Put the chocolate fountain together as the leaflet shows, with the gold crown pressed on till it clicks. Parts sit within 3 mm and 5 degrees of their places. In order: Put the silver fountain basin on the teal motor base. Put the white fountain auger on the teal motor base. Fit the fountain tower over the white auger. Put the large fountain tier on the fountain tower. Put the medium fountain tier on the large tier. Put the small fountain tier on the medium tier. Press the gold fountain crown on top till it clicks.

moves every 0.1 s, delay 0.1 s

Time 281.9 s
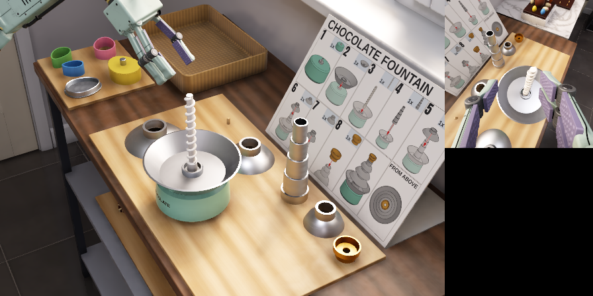C538 R481651508559571462447499415060e374664534

R548521499501493499500
R546527494501492499500
R543530492500491499500
R542532490500491499500
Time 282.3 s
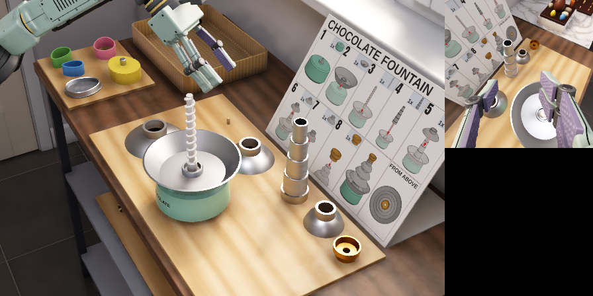C538 R501658508563571468455499411060e386663532

R541534488500492499500e523510497
R537532487501494499500
R535530487501495499500
R527523490500496500500
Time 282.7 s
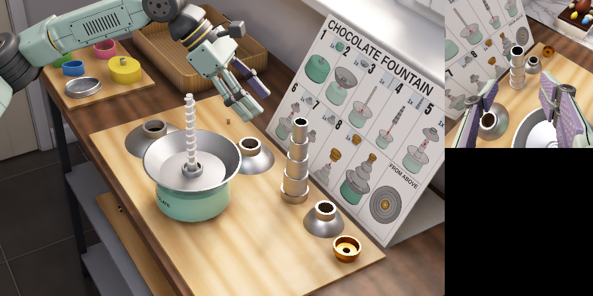C538 R518672504566571475465500406060e396666531

R518516493500498500500
R509509497
hold
hold
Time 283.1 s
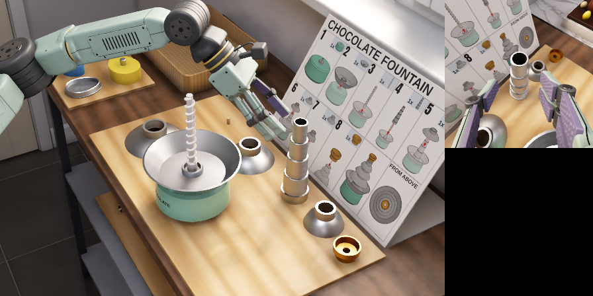C538 R526679501567571477468500405060e402667529

hold
R506506498
R512513495
R515517494
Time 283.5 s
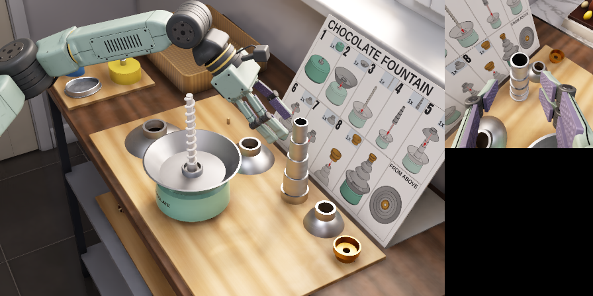C538 R528680500567571478468500405060e403668529

R516516494
R515515495
R513514496500500500484
R509511497
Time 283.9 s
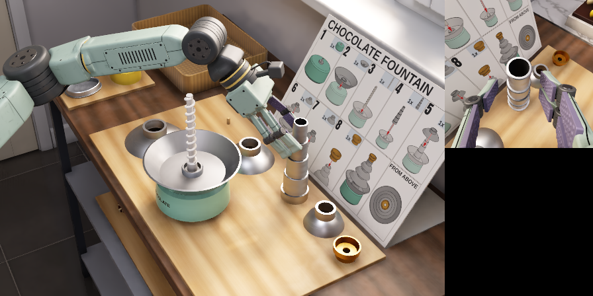C538 R535687498567571477468500405060e408671527

R506506498
R503503499
hold
hold
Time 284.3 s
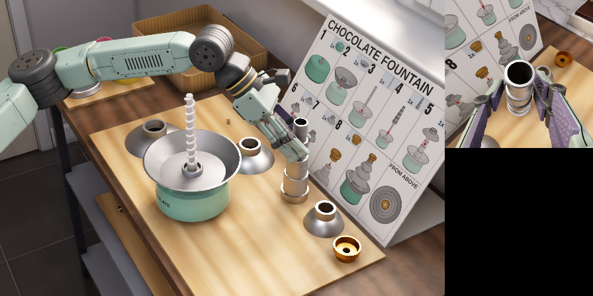C538 R537690497567571477468500405044e410672526

R500499500500500499460
R500499500500500499460
R500500500500500500460
R500500500500500500460
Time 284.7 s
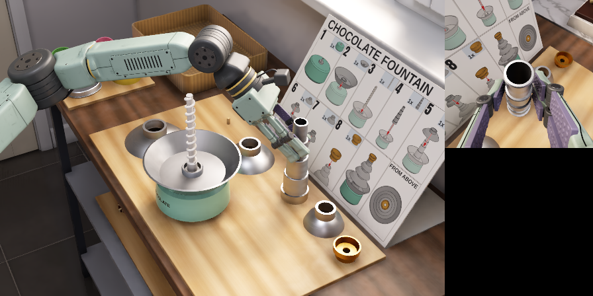C538 R537690497567570477468500405037e410672526

hold
hold
hold
hold
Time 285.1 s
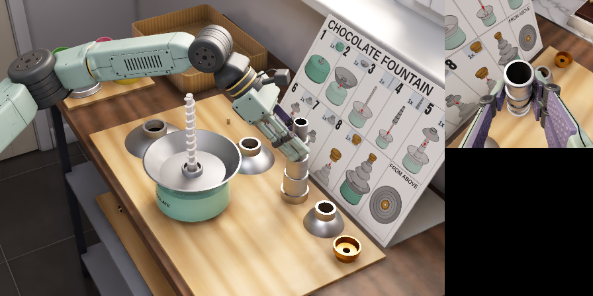C538 R537690497567570477468500405034e410672526

hold
hold
R500493500
R500485500
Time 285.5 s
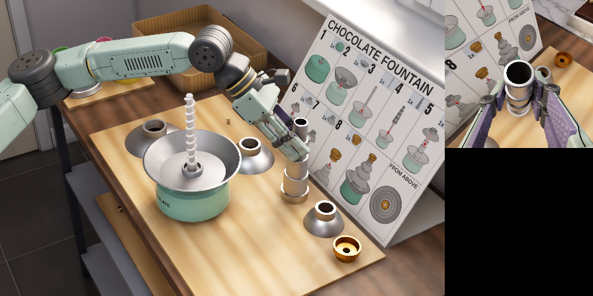C538 R537690497567570477468500405034e410672526

R500471500
R499460500
R499456500
R500456500500499500500
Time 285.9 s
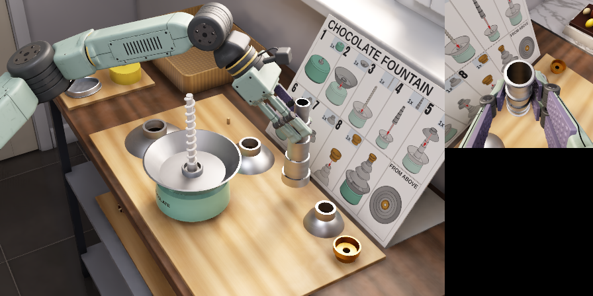C538 R537677497567570477468500405034e412667524

R501462500
R500473499
R500487500
R500495500
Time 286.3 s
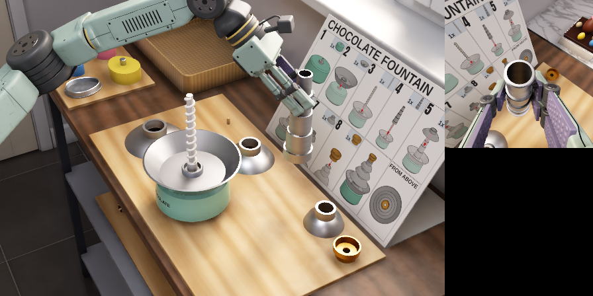C538 R537663497567571478469500405034e414659520

hold
hold
R495493500
R489484500
R481472499500502500500
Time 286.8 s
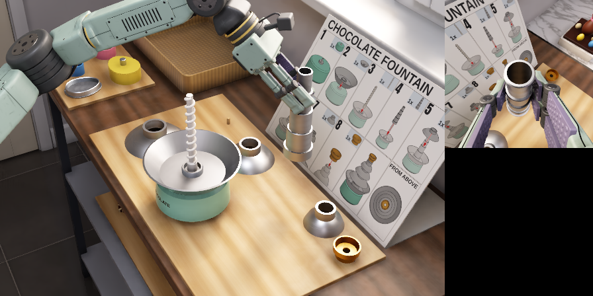C538 R536662497567571478469500405034e414658520

R475465497500504500500
R471461496500508500500
R471462495500511500500
R470462496500514500500
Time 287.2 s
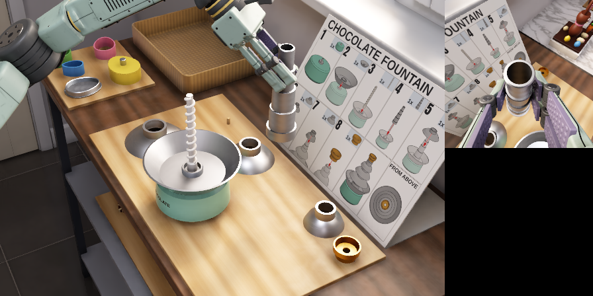C538 R526648496566571474463500407034e409652520

R470462496500515500500
R468463496500516500500
R465465496500517500500
R460472498500516500500
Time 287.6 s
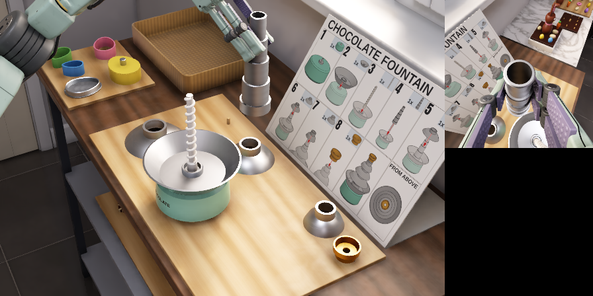C538 R513632494559571461445500417034e408647518

R458482500500514500500
R456492502500512500500
R459501502499509500500
R468505502499505500500
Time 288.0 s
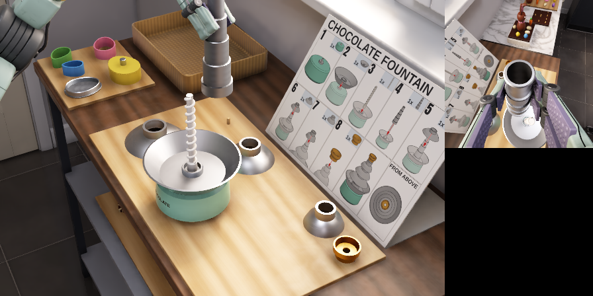C538 R496624494550571450429501430034e403645519

R479505502
R490503501500501501500
hold
hold
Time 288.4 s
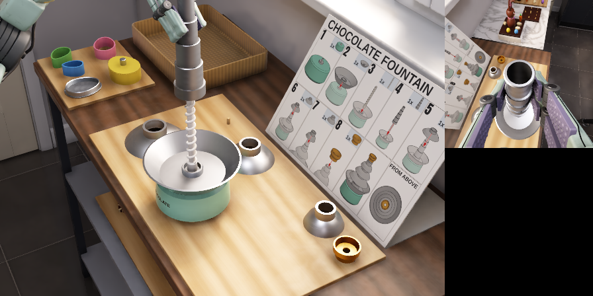C538 R486625495548570447426500433034e396649524

hold
R500503500
R500506500
R500511501
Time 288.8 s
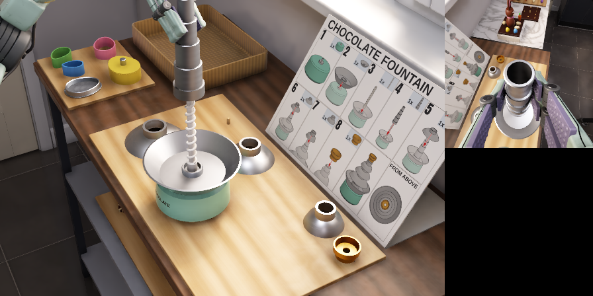C538 R486626495547570447425500433034e396649524

R500515500
R500520500
R500526500
R500534501
